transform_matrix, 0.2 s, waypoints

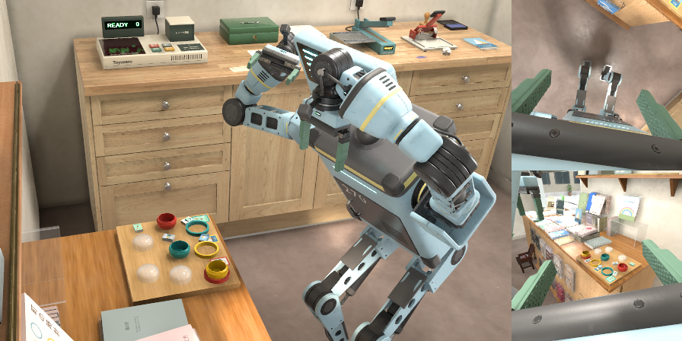R 262 -309 343, 83 55 -7, 55 -80 23, 110. L 421 97 308, 0 0 -100, 0 -100 0, 110. Camera 1266 950 934, -53 -69 -49, -81 59 5
right matrix: -0.072 0.555 0.829 0.262 0.231 -0.799 0.555 -0.309 0.970 0.231 -0.070 0.343; gripper: 0.110
left matrix: 1.000 0.002 0.001 0.421 0.002 -1.000 -0.004 0.097 0.001 0.004 -1.000 0.308; gripper: 0.110

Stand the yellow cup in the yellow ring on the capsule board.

right matrix: -0.043 0.587 0.808 0.273 0.189 -0.790 0.584 -0.311 0.981 0.178 -0.077 0.346
